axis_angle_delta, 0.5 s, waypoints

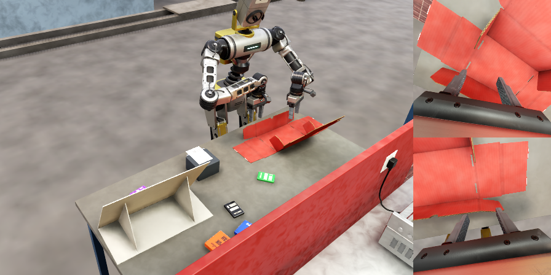R 318 -113 120, 9 -5 -99, 11 -99 6, 60. L 398 90 118, 8 2 -100, 34 -94 1, 68. Base. Camera 1434 -1241 1117, -65 48 -59, 57 82 3

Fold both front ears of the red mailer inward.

right position: -1.7 -3.2 0.0; rotation: 0.07 -0.17 -0.98 54.5
left position: -7.1 7.3 1.0; rotation: 0.02 -0.20 0.98 34.8; gripper: 6.0
base: 0.0 0.0 0.0
